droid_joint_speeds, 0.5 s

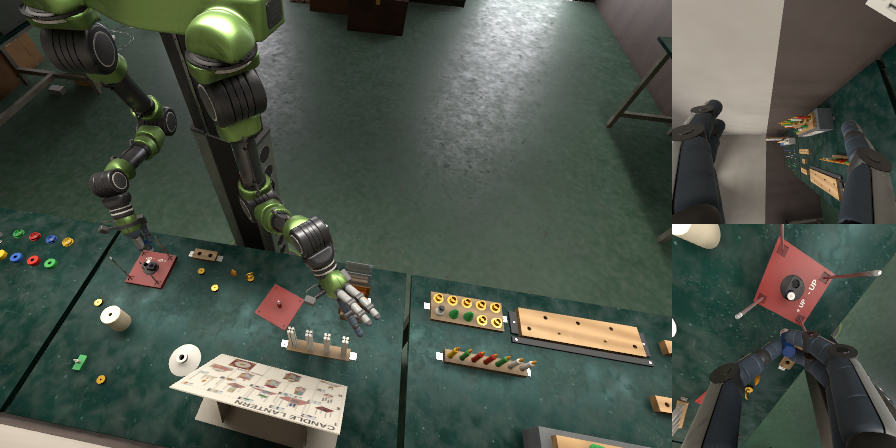R joints -20 -30 134 19 -68 152, 300 -101 194, -1 1 -100, -68 -73 0, 3, tips 0 -10 145, 12 10 146, -12 11 146. L joints 59 -5 132 -1 -85 0, 339 664 411, 49 86 -14, -8 -12 -99, 126, tips 0 75 145, 12 -74 147, -12 -74 147. Torso joints 732. Base. Camera 618 694 1176, -54 -21 -81, -40 92 3

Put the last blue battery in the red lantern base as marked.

[0.28, 0.01, -0.46, 0.07, 0.43, -0.13, 1.00, 0.000, 0.000, 0.000, 0.000, 0.000, 0.000, 0.000, 0.000, 0.000, 0.00, 0.00, 0.00, 0.00, 0.00, 0.00, 0.00, 0.000, 0.000, 0.000, 0.000, 0.000, 0.000, 0.000, 0.000, 0.000, 0.000, 0.000, 0.000, 0.000]
